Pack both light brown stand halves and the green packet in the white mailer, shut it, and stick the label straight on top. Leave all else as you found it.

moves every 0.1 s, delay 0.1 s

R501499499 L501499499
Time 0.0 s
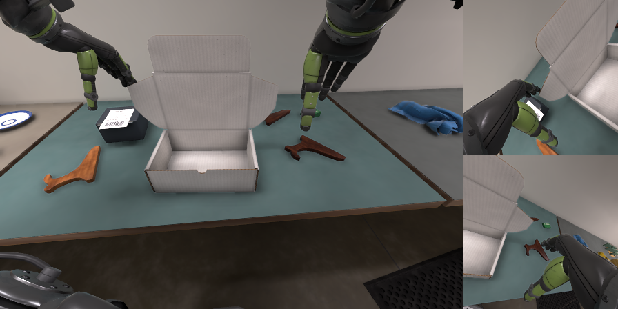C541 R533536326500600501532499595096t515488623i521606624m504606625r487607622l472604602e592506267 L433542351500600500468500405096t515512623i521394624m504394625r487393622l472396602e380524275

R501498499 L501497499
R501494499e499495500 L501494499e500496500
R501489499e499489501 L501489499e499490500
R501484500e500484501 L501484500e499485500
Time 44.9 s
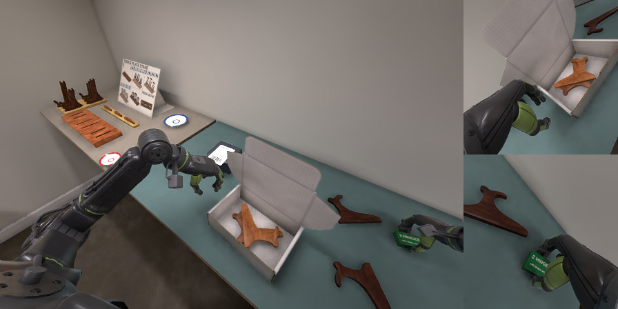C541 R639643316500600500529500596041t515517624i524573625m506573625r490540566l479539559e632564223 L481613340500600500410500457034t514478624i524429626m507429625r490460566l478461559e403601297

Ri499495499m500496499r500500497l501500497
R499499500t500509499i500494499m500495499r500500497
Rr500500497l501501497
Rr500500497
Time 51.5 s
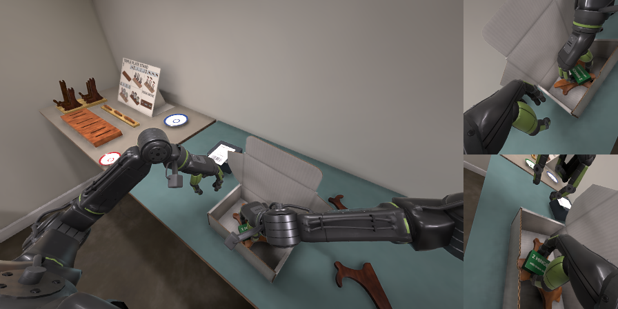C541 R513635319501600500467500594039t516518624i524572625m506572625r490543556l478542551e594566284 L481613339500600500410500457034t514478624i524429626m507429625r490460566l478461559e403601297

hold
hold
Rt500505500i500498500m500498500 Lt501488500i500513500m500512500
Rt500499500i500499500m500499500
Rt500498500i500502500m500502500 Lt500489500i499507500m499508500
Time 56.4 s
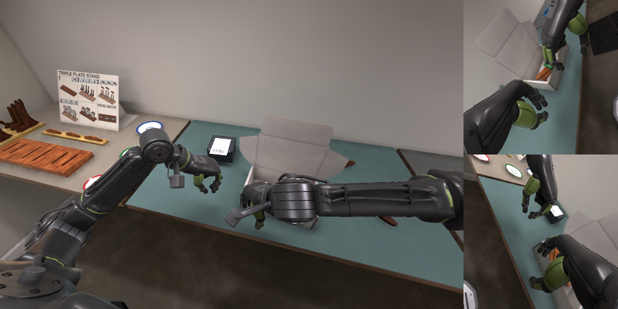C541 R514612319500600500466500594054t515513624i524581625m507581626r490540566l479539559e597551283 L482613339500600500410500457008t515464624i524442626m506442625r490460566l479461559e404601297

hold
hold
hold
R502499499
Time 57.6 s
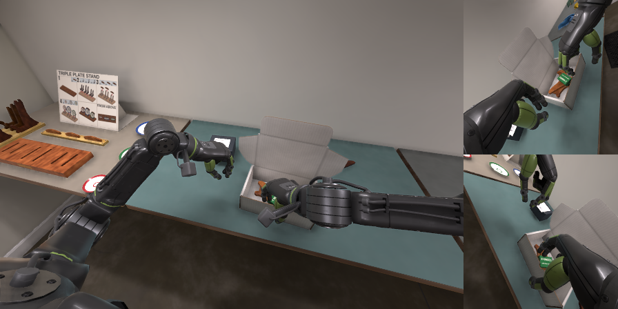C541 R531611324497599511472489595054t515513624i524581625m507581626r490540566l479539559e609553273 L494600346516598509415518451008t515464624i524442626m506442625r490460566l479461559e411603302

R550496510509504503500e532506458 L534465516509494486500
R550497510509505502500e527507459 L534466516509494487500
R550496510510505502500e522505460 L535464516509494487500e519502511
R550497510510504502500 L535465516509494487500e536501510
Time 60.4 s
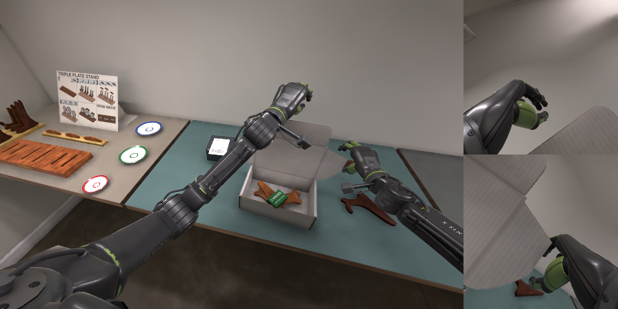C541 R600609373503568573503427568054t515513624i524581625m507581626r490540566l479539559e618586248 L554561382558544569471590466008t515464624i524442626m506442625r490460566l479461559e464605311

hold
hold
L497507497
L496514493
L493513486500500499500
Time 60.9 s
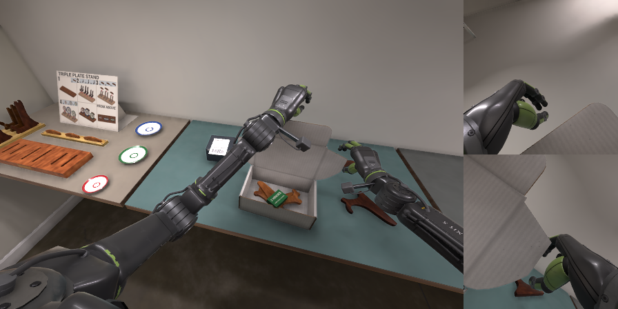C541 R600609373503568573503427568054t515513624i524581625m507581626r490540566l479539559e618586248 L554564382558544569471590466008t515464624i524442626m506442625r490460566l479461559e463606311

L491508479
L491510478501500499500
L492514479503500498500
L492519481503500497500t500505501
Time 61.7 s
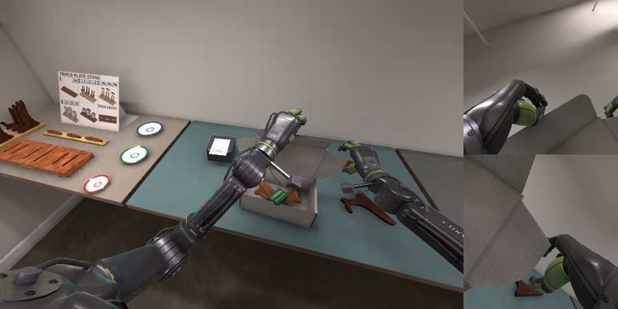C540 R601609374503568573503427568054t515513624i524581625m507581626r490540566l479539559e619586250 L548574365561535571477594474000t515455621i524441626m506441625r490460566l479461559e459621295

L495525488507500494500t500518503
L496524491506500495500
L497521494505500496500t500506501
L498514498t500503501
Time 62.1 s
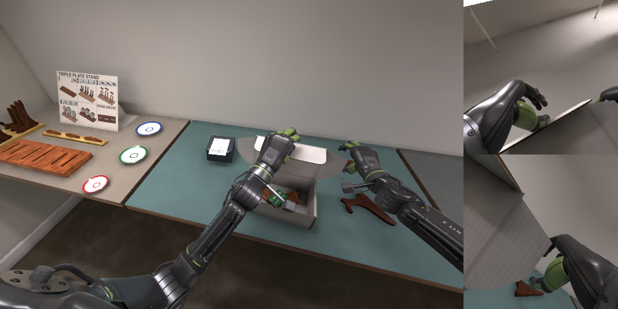C541 R601609373503568573503427568054t515513624i524581625m507581626r490540566l479539559e618586249 L546583359563524574485597482015t515471625i524441626m506441625r490460566l479461559e461629277

Lt500504501
Lt500505501
hold
Lt500506501
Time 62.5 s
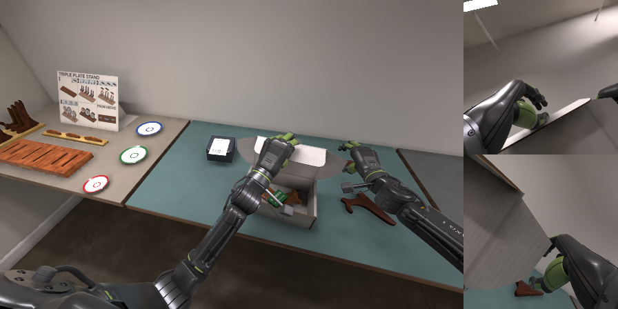C541 R601609373503568573503427568054t515513624i524581625m507581626r490540566l479539559e618586249 L546585359564522574486598483010t515466625i524441626m506441625r490460566l479461559e462630273

L499501500t500512501i500494500m500494500e497500504
L496493499497500502500t500527499i500482499m500482500e485498517
L491482498494500505500t500535498i500480500m500479500e474493533
L485472498491499508500t499533497i500485500e465483550
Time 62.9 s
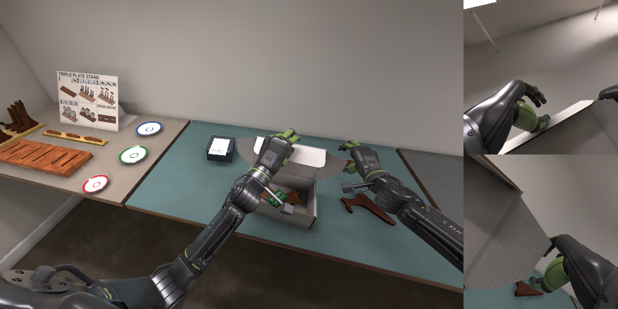C541 R600609373503568573503427568054t515513624i524581625m507581626r490540566l479539559e618586249 L545583359563526573484597480033t517477624i524430625m506429625r490460566l479461559e459630276

L479467497489500510500t498524497m500493500e464473557
L469472499489500510500t500514497e463470549
L461481503491500508500t501504499
L455492509494499505500t501499500
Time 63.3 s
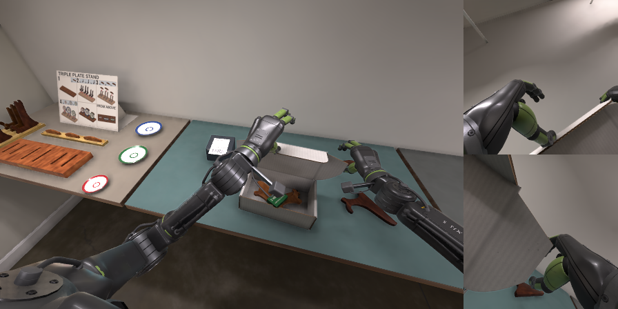C541 R600609373503568573503427568054t515513624i524581625m507581626r490540566l479539559e618586248 L534572358558545568471589466070t517504622i524419626m506419625r490460566l479461559e444620296

L452501513496498503500t499495500
L451506515497498503500t497492500
L451507516497499503500t497490501
L454510519497499502500t499489502
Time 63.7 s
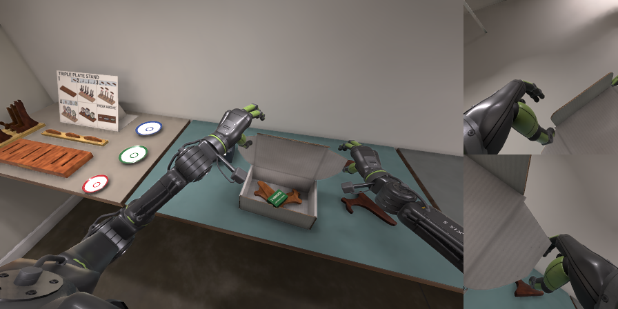C541 R601609373503568573503427568054t515513624i524581625m507581626r490540566l479539559e619586248 L514573364553553566467585459063t516497622i524419626m506419625r490460566l479461559e424613300

L459514523497498502500t500493502e460480492
L468520528496497503500
L477525532496498503500
L490530534496498503500
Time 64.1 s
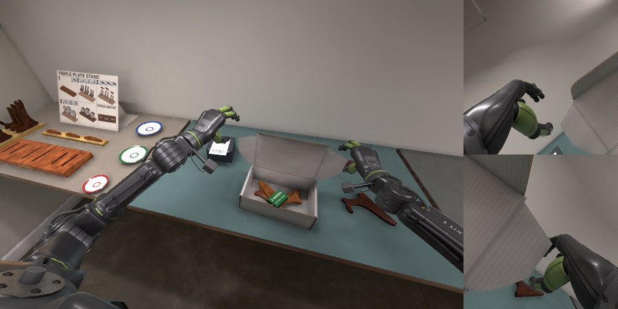C541 R601609373503568573503427568054t515513624i524581625m507581626r490540566l479539559e619586248 L498581375549559564465581453055t515489624i524419626m506419625r490460566l479461559e407604297

L501532535497498503500
L510533535497498503500
L516532533497498503500
L519531531497498503500
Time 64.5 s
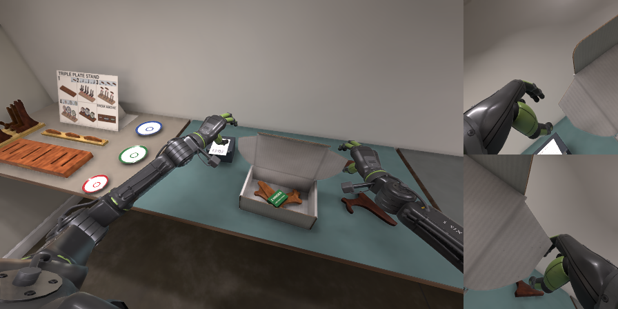C541 R601609373503568573503427568054t515513624i524581625m507581626r490540566l479539559e619586248 L498596391545564562463577448054t515488624i524419626m506419625r490460566l479461559e410604300

L519529529497499502500
L516523523498499501500
L511515515499499501500
L506507506
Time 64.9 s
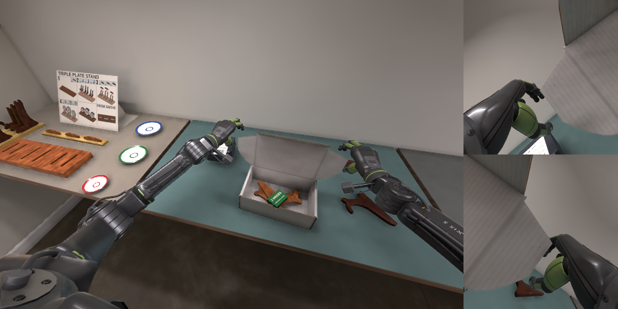C541 R601609373503568573503427568054t515513624i524581625m507581626r490540566l479539559e619586248 L505608403542568560462574444054t515488624i524419626m506419625r490460566l479461559e422605306

hold
L499499499
hold
R498499499 L501499498
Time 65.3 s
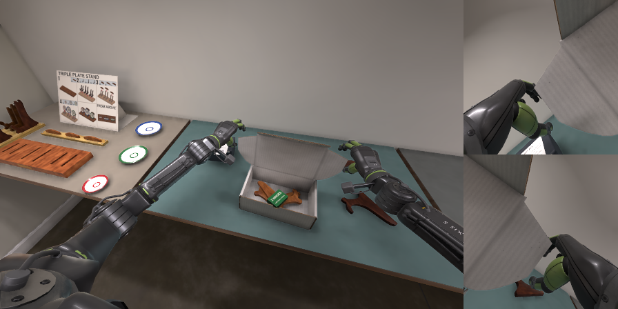C541 R601609373503568573503427568054t515513624i524581625m507581626r490540566l479539559e619586248 L506610405542568560461573444054t515488624i524419626m506419625r490460566l479461559e425605308

R489500498501500500500 L508499490
R480500497 L513500483
R481499495 L512500483
R486498494 L507499486
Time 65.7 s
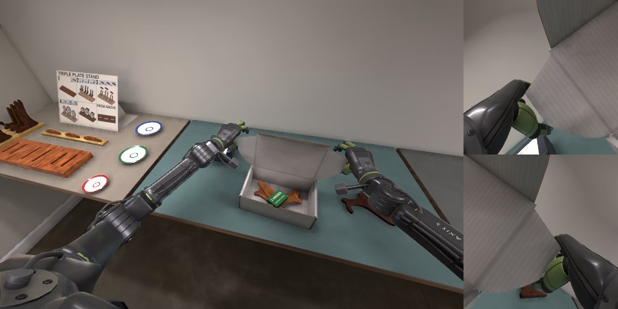C541 R595609372503568574503426568054t515513624i524581625m507581626r490540566l479539559e618588248 L510610400542568560461573444054t515488624i524419626m506419625r490460566l479461559e427608306

R489499492500501500500 L504499487500499500500
R488500490500502500500 L503499486500498500500t500499500
R485500487500504500500t502500500 L503499481500496499500
R480500484500506500500m500501500 L505500475500494499500t504499501
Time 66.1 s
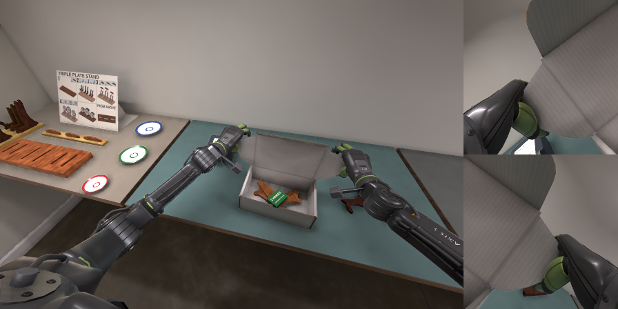C541 R592609368505568573504426568054t512512624i524581625m507581626r490540566l479539559e618589247 L511610395540568561462573443054t511488624i524419626m506419625r490460566l479461559e428612302

R475500484501510500500t505501501e493510503 L509500472500490500500t507499501
R475501486500513499500 L510501474500487500500t507498501
R481501491500510499500t504501501 L508501483500489500500t506498501
R489501496500506500500t503502501 L505500492500494500500t504499500
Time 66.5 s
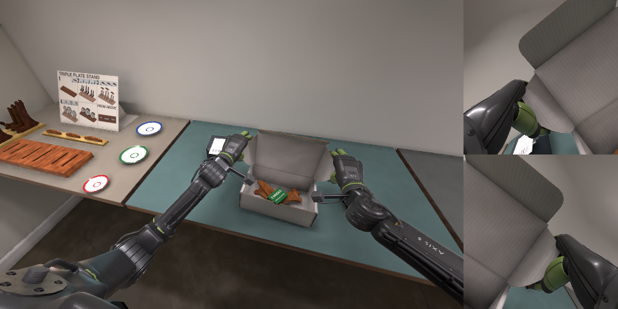C541 R584609362515568572513426566056t515511625i524581625m507582626r490540566l479539559e617592247 L514610385532568566471574439054t515488625i524419626m506419625r490460566l479461559e437622292

R501499500497499501500t502502500 L498498501498501501500
R510496501494492502500 L491494507494508501500
R512492499492490503500 L488490507491510502500
R509489496490491504500t500501500 L489488502489509503500t500499500
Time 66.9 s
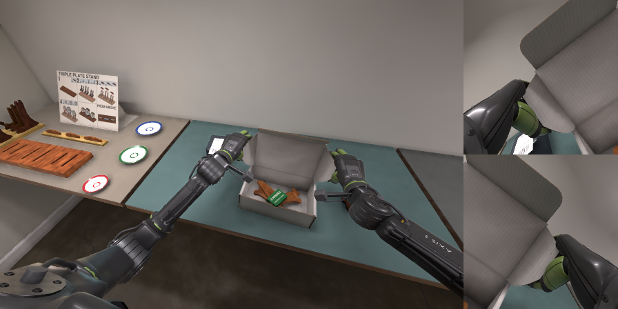C541 R585609361509572568512431572054t517513625i524581625m507582626r490540566l479539559e618590246 L512609386534572560466569436053t518487625i524419626m506419625r490460566l479461559e435621293

R508487493488491504500 L490488499487509503500t499500500
R508487492487491505500t499500500 L490487499487509504500
R508488493487492505500 L490488500487509504500t499501500
R507487495488493505500t499499500 L491487500488508503500t498501500e486470520
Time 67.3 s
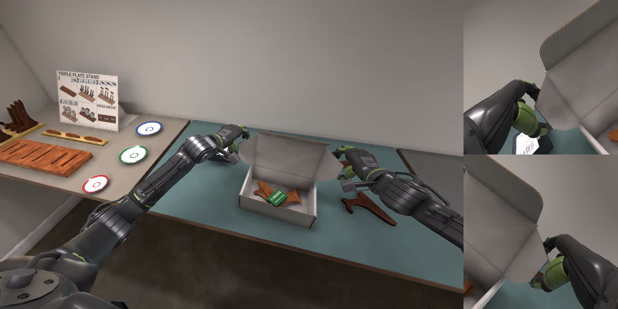C541 R588604359495584554505446584053t516513625i524581625m507582626r490540566l479539559e624576244 L508605385536584541453554430053t517487625i524419626m506419625r490460566l479461559e423608305

R505478496492495503500t499499500e506466500 L493478499492506502500
R502471496496497502500e504473499 L496472497496503501500
R500480496e502485499 L499480497
L500492498
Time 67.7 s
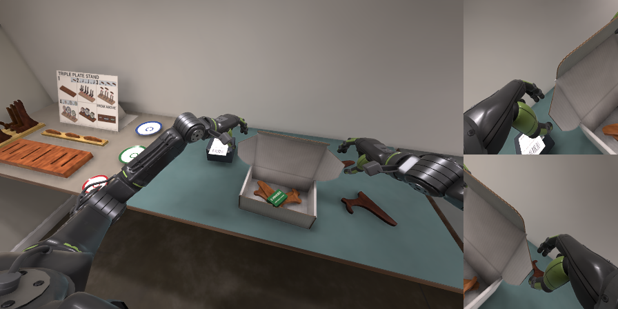C541 R590595357488588545501454589054t515513625i524581625m507582626r490540566l479539559e627562244 L505596384536589529447545428053t515487625i524419626m506419625r490460566l479461559e419597312

R499499499
hold
hold
hold
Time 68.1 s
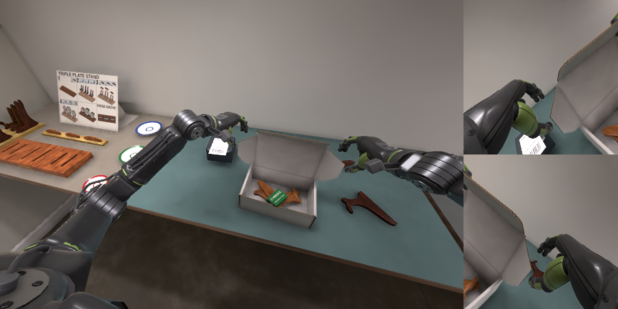C541 R589595357488589545501455589054t515513625i524581625m507582626r490540566l479539559e627560244 L506596384536589529447545428053t515488625i524419626m506419625r490460566l479461559e419596312

R499499499 L500499498
hold
R499499500
L500499499
hold
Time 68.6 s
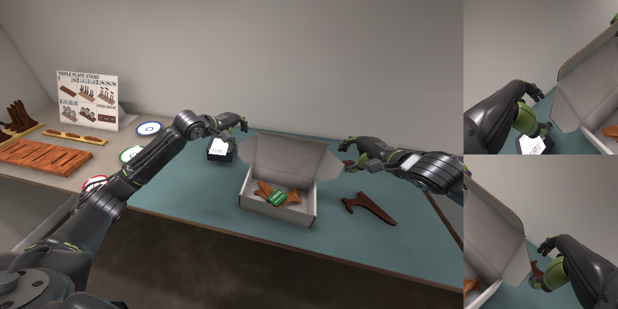C541 R589595357488588545501455589054t515513625i524581625m507582626r490540566l479539559e627560244 L506596384536589529447545428053t515488625i524419626m506419625r490460566l479461559e419596312

hold
R491499505 L508499500499500500500
R482499511499500500500 L517499501
R476499511 L523499498
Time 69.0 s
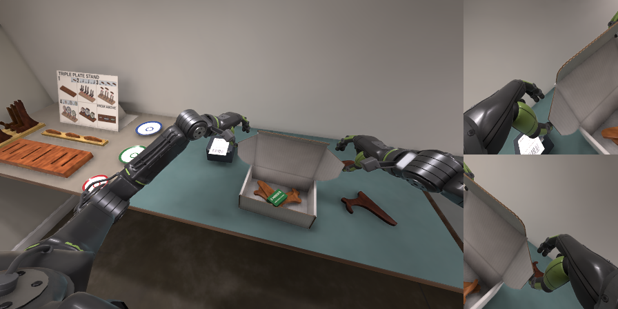C541 R587595359488589545501455589054t515513625i524581625m507582626r490540566l479539559e627561246 L508596385536589528447544428054t514488624i524419626m506419625r490460566l479461559e421596313

R473498508 L524499492
R473499504 L522499488
R476499501501500500500 L519499486t502499500
R480501494502500499500 L512501482502500499500
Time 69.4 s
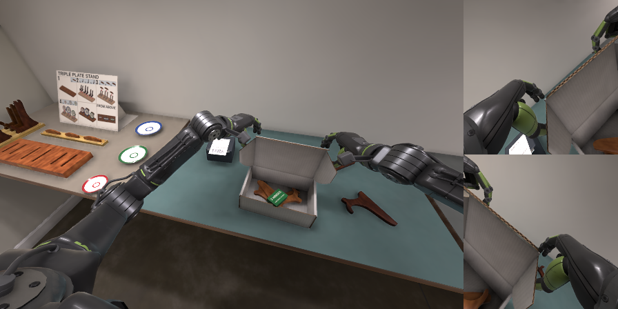C541 R576595362488589544501456590055t513512625i524581625m507582626r490540566l479539559e623563253 L518596381536589528447544428054t513488624i524419626m506419625r490460566l479461559e429598315

R483505486504501498500t504501500 L504504479504499499500
R485509478506502497500 L498509475507499499500t505499500
R487514474508502496500t507500500e503521486 L494514472509498499500
R488517473509501495500t508499500e502522485 L493518472510498499500t507499500
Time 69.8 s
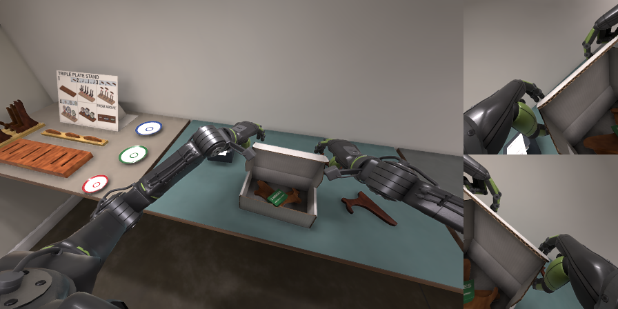C541 R570598356493586550501450586053t511513624i524581625m507582626r490540566l479539559e623568252 L519598373536586536448551431054t511488624i524419626m506419625r490460566l479461559e428603311

R489520474510501494500t508499500e500525485 L493521474511498499500t508500501
R490522477510502493500t507500500 L494524476512498499500t509501501
R492524480509502493500t505500500 L494525479512498500500
R496527482508502493500 L491526484511498501500
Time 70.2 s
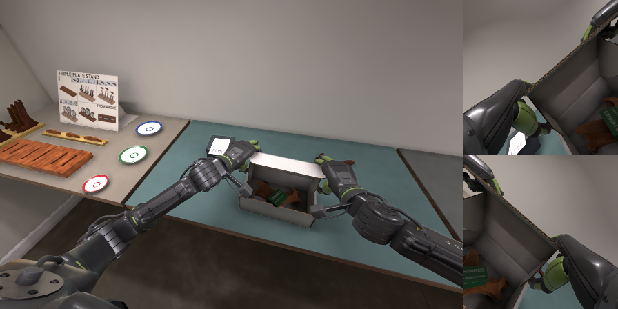C541 R567607346502578562497438578055t517512624i524582625m507582626r490540566l479539559e623578246 L516607363536578551450562439053t516487625i524419626m506419625r490460566l479461559e422613298

R500526485506503493500 L490525489509497502500
R502517490503502495500t501500501i500498501 L493517494505498502500
R501507496 Lt501501500
R501502499500500499500t500500501i499495500 Lt500501500
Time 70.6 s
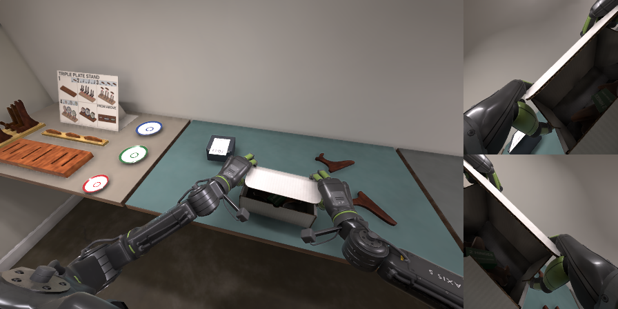C541 R567615342510572568494432573057t518512625i524585626m507582626r490540566l479539559e621587241 L513616360533573560451567445054t519487625i524419626m506419625r490460566l479461559e420620286

R500501499t499501500i499499500m500499500 Lt498501500
Rt498506499i499498500m500497499r500500499 Lt497500500i499500500
Rt499510499i500496500m500495499r500500497l500500497 L499499499t497500500
Rl501500497 Lt498500500
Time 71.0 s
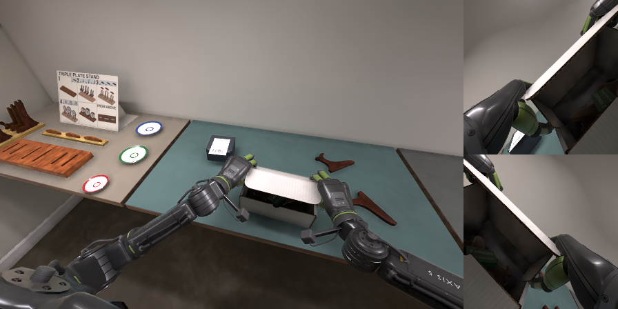C541 R567615342510572568494432573054t515514624i523585626m507581625r490540566l479539559e621588241 L513616360533573560451567445054t517488625i524418626m506419625r490460566l479461559e420620286

Rt501505500r500500497
Rt501501500i500497500m499497500r500500497l501501497 L498494503t499500500
Rt501499500 L497487509
Rt501498500i500498500m500498500r499501498l500501499 L500478518498503502500
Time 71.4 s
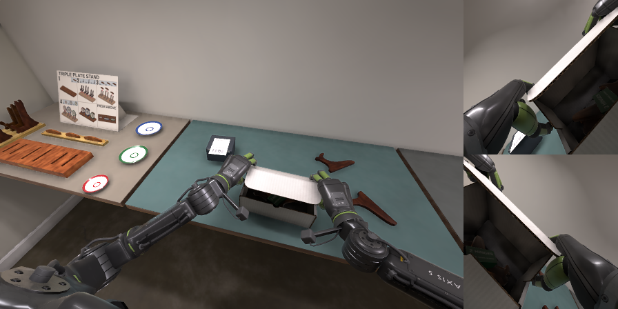C541 R567615342510572568494432573049t514518624i524585626m506580625r491540562l479539555e621588241 L513614361533573560451567445054t515488625i523418626m506419625r490460566l479461559e420620287

Rt501498500r499501500 L505469527495507504500
Rt501498500m500499500l500500502 L510467529493511506500
Rt501498500i500499500r500500502 L514471524492513507500
Rt501498500l500499502 L518480513492514506500
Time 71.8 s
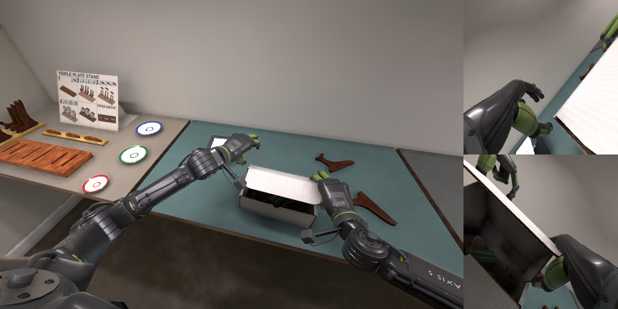C541 R567615342511572568494432573051t514516624i524585626m506580626r490541561l479540555e621587241 L516603372533580550439559446054t515488625i523418626m506419625r490460566l479461559e419606304

Rr500500502 L522490501493516504500
Rl500500501 L524497494494517502500
Rt501499500l500500501 L525501492494517502500
Rr500500501 L526502492494516503500
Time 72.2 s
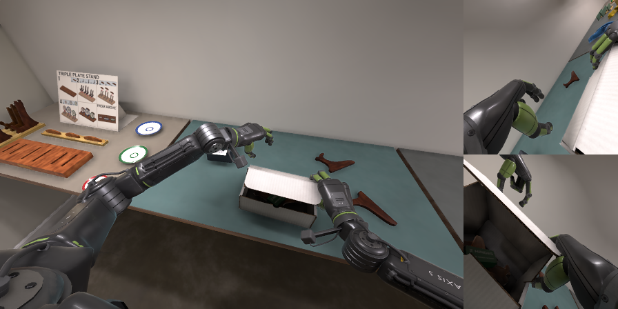C541 R567615342511572568494432573053t514515624i524586625m506581626r490540564l479539557e621587241 L526600373538587533424549457054t515488625i523418626m506419625r490460566l479461559e423593316

L526502492494516504500
Rl501500501 L527502490494517504500
Rt501499500 L527502490494516504500
L526504487495513503500
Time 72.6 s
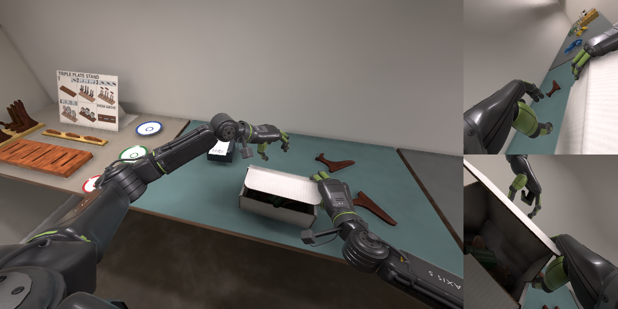C541 R567615342511572568494432573054t514515624i524586625m506581626r490540564l479539558e621587241 L538602369538591515413541474054t515488625i523418626m506419625r490460566l479461559e432587322

L525508483497508502500
L518510483499503501500e512502501
Rt501500500 L508510485500501500500
R499500499 L500508488
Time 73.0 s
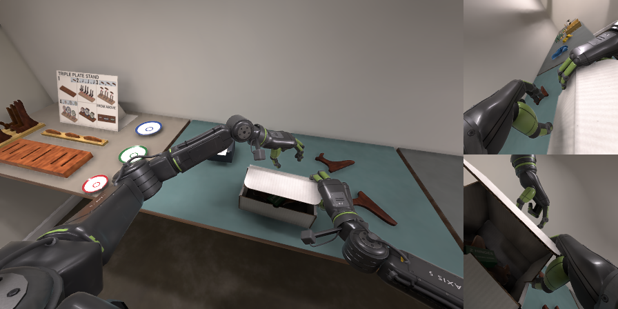C541 R567615342510572568494432573054t514514624i524586625m506581626r490540565l479539558e621587241 L547606362536593507409537481054t515488625i523418626m506419625r490460566l479461559e441586324

Rt501501500i500497500r500500499l500500499 L497508491
R502495501 L497506494
R507486504499500500500t501502500
R509472503496499500500t501500501m500501500r500500499e509474504 Lt503502500
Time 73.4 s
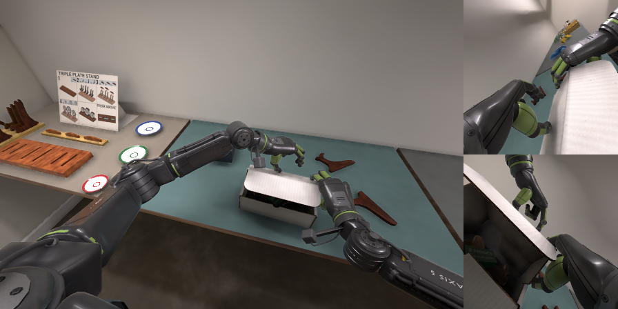C541 R568614342510573568494432573052t514515624i524583625m506580626r490540564l479539558e622587241 L547608359537593508409538482052t513485624i523418626m506419625r490460566l479461559e440588323

R507458497491497500500t501497501i500498500m500502500r500500502l500500502 Lt503503500
R500454490487495499500t500497500 Lt504504500
R490459483485493499500
R477474477485491501500 Lt504505501
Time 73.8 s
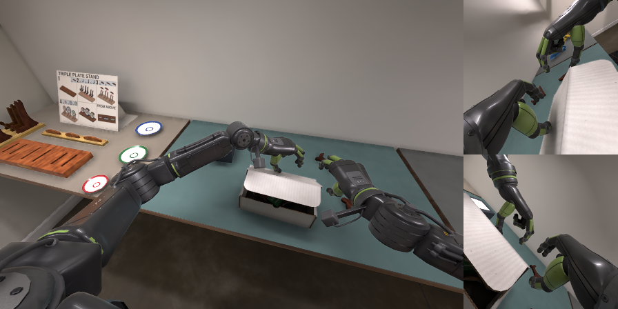C541 R569597340508582557489444582054t515513625i524582625m506581626r490540566l478539559e626573241 L547609359537593508409537482052t513485624i523418626m506419625r490460566l479461559e440588323

R465492472486490502500e500482509 Lt505505501
R458503470488489502500e496489514 Lt505506501
R457506471488490502500
R457507471488490501500 Lt505506500
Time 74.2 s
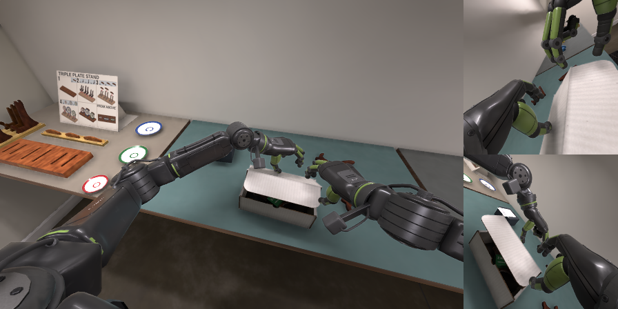C541 R554595327498592540476460589054t515512624i524581625m506581626r490540566l478539559e627563245 L547609359537593508409538482053t514486625i523418626m506419625r490460566l479461559e440588323

R457506470488490501500 Lt505506500
R461510473488490501500
R467516478488491500500 Lt505506500
R479521487490492498500e491503516
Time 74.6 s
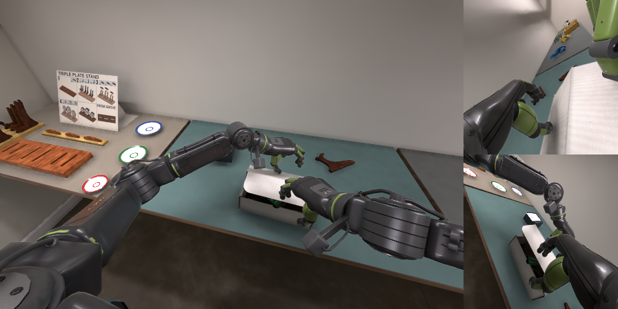C541 R536600314493597522463477590054t515512624i524581625m506581626r490540566l478539559e622563255 L547609359537593508409538482054t515487624i523418626m506419625r490460566l479461559e440588323

R492522496493494498500e495504507
R499516500496497499500e500502501
Re500502500
hold
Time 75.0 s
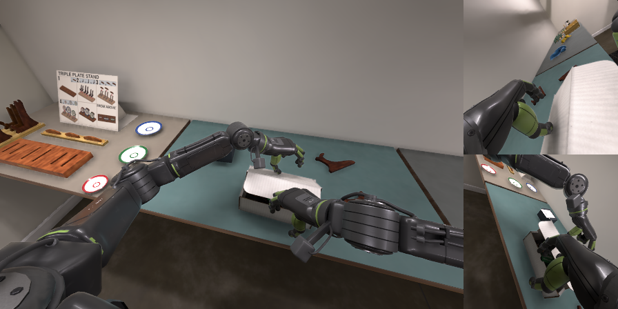C541 R533608312494599512456486589054t515512624i524581625m506581626r490540566l478539559e619564259 L547609359537593508409538482054t516488624i523418626m506419625r490460566l479461559e440588323

Lt503505500
hold
R500499499
R500501500501500500500
R500507505503502501500
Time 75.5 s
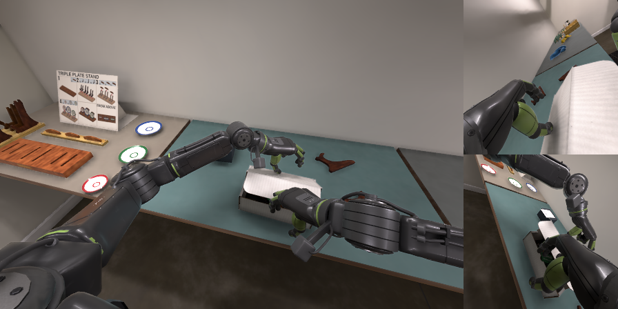C541 R533608312494599513456486589054t515512624i524581625m506581626r490540566l478539559e619564259 L547608359537593508409538482054t516488624i523418626m506419625r490460566l479461559e440588323

R500514511505505502500
R501518512507506503500
R502519512508506503500 Lt503505501
R503518513509506503500m499506500
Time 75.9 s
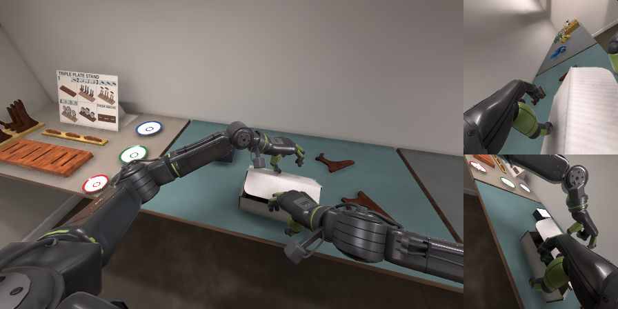C541 R533614317491597521462477590052t515512624i524581625m507577625r490540566l478539559e619571259 L547608359537593508409538482054t515487624i523418626m506419625r490460566l479461559e440588323

R503516515510506503500
R504514516511506504500m499507500
R504514516511505504500
R504513517511503503500
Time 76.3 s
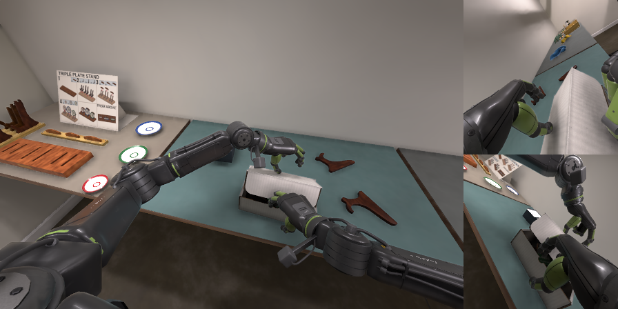C541 R534621324488593536471462588054t515512624i524581625m506581625r490540566l478539559e617582255 L547608359537593508409538482054t515488625i523418626m506419625r490460566l479461559e440588323

R504510516510502503500m499504501e497515492
R503505510506501502500 Lt503506500
hold
Lt503505499
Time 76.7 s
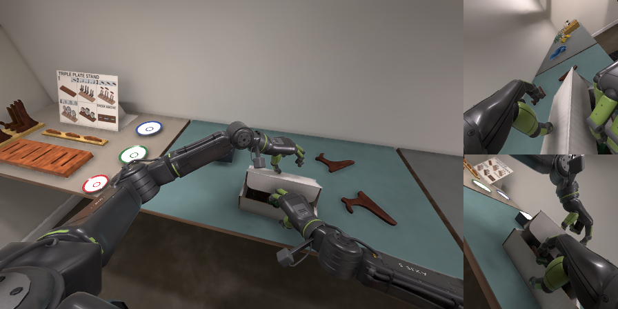C541 R536625330486587547475451584055t515512624i524581625m506583626r490540566l478539559e616588251 L547608359537593508409538482054t515488625i523418626m506419625r490460566l479461559e440588323

Rm499501500
R499499499500501500500 L499503498
R498501497501501500500m499500500 L498507495
R497503494501500501500 L497512492
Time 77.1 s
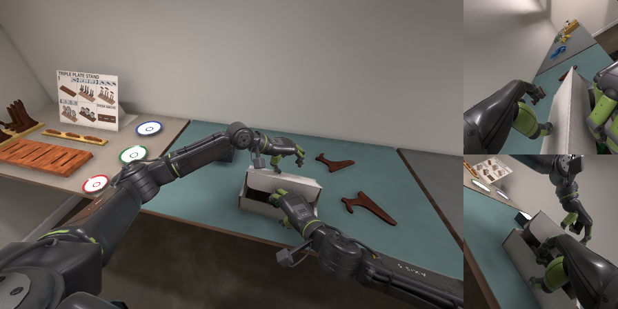C541 R536625330486587547475451583055t515512624i524581625m506583626r490540566l478539559e616589251 L547609359537593508409538482054t515488624i523418626m506419625r490460566l479461559e440588323

R497503491502500501500m500501500 L497515491
R496500488 L497515492t503506501
R494496482501500500500 L498514493
R492492478 L498514494
